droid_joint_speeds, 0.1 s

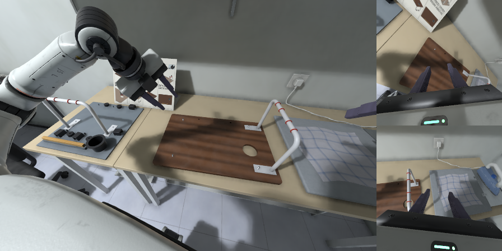R joints 85 62 -57 120 -115 94 55, 536 -303 295, 68 -6 -73, -10 -100 0, 60. L joints 74 64 -49 126 -104 91 113, 481 248 245, 54 -14 -83, 67 -51 53, 55. Torso joints 269. Base. Head 22 45. Camera 146 31 501, 66 27 -70, 38 -93 0

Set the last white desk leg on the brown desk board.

[0.00, 0.00, 0.00, 0.00, 0.00, -0.01, 0.00, 0.53, -0.20, 0.80, 0.22, 0.11, 0.22, -0.16, -0.04, 0.57, 0.000, 0.000, 0.000, 0.00, 0.00, 0.00]
